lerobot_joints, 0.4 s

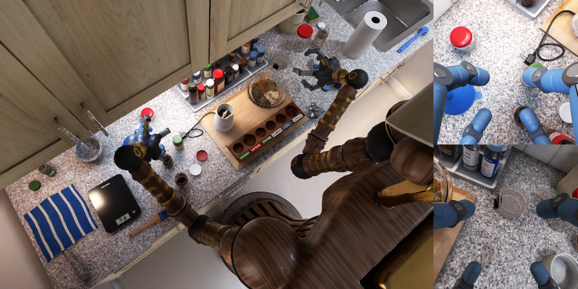R joints -47 16 107 128 30 -97 58, 543 -530 157, 77 1 -64, -23 -93 -29, 110, tips 0 -65 179, 64 0 179, 0 64 179, -64 0 179. L joints 28 17 -13 121 39 -115 93, 639 257 212, 35 -44 -83, -17 -90 40, 65, tips 0 43 178, 42 0 178, 0 -42 178, -42 0 178. Torso joints 523. Base. Camera 171 337 1333, 25 -23 -94, -60 -80 3
{"right_j1.pos": -47.4, "right_j2.pos": 15.6, "right_j3.pos": 107.4, "right_j4.pos": 127.5, "right_j5.pos": 29.7, "right_j6.pos": -96.6, "right_j7.pos": 58.3, "right_grip.pos": 56, "right_thumb_x.pos": 0.0, "right_thumb_y.pos": -64.7, "right_thumb_z.pos": 179.1, "right_index_x.pos": 64.3, "right_index_y.pos": 0.0, "right_index_z.pos": 178.8, "right_middle_x.pos": 0.0, "right_middle_y.pos": 64.4, "right_middle_z.pos": 178.7, "right_ring_x.pos": -64.4, "right_ring_y.pos": 0.0, "right_ring_z.pos": 178.7, "left_j1.pos": 28.1, "left_j2.pos": 16.6, "left_j3.pos": -12.8, "left_j4.pos": 121.1, "left_j5.pos": 38.9, "left_j6.pos": -115.4, "left_j7.pos": 93.2, "left_grip.pos": 33, "left_thumb_x.pos": 0.0, "left_thumb_y.pos": 42.6, "left_thumb_z.pos": 178.3, "left_index_x.pos": 41.6, "left_index_y.pos": 0.0, "left_index_z.pos": 178.4, "left_middle_x.pos": 0.0, "left_middle_y.pos": -41.6, "left_middle_z.pos": 178.4, "left_ring_x.pos": -41.6, "left_ring_y.pos": 0.0, "left_ring_z.pos": 178.4, "t1.pos": 522.6, "forward.pos": 0.0, "left.pos": 0.0, "turn_left.pos": 0.0}

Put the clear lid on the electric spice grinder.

{"right_j1.pos": -29.0, "right_j2.pos": 16.6, "right_j3.pos": 85.4, "right_j4.pos": 122.6, "right_j5.pos": 23.6, "right_j6.pos": -101.4, "right_j7.pos": 76.5, "right_grip.pos": 56, "right_thumb_x.pos": 0.0, "right_thumb_y.pos": -65.1, "right_thumb_z.pos": 178.9, "right_index_x.pos": 64.7, "right_index_y.pos": 0.0, "right_index_z.pos": 178.8, "right_middle_x.pos": 0.0, "right_middle_y.pos": 64.5, "right_middle_z.pos": 178.8, "right_ring_x.pos": -64.5, "right_ring_y.pos": 0.0, "right_ring_z.pos": 178.8, "left_j1.pos": 34.1, "left_j2.pos": 18.1, "left_j3.pos": -25.4, "left_j4.pos": 120.5, "left_j5.pos": 35.6, "left_j6.pos": -115.4, "left_j7.pos": 95.8, "left_grip.pos": 34, "left_thumb_x.pos": 0.0, "left_thumb_y.pos": 43.6, "left_thumb_z.pos": 178.6, "left_index_x.pos": 43.3, "left_index_y.pos": 0.0, "left_index_z.pos": 178.9, "left_middle_x.pos": 0.0, "left_middle_y.pos": -43.3, "left_middle_z.pos": 178.9, "left_ring_x.pos": -43.3, "left_ring_y.pos": 0.0, "left_ring_z.pos": 178.9, "t1.pos": 522.9, "forward.pos": 0.1, "left.pos": 0.0, "turn_left.pos": 0.0}
